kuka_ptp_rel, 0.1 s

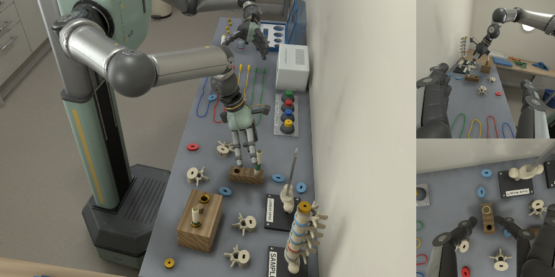R joints 105 43 -115 113 -62 -18 -116, 582 -199 967, 42 2 -91, 6 -100 0, 29, tips 0 -24 145, 23 103 129, 0 23 147, -23 103 129. L joints 12 50 -3 107 -65 40 136, 473 166 1084, 9 -99 -7, -99 -10 12, 126, tips 0 76 145, 23 -74 147, 0 -74 147, -23 -74 147. Torso joints 763. Camera 683 -1062 1781, -20 70 -68, 96 27 0

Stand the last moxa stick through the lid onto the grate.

R: PTP_REL {A1 -0.34, A2 -0.02, A3 -0.12, A4 -0.36, A5 0.36, A6 -0.18, A7 -0.39}
R: GRIP(29.7)
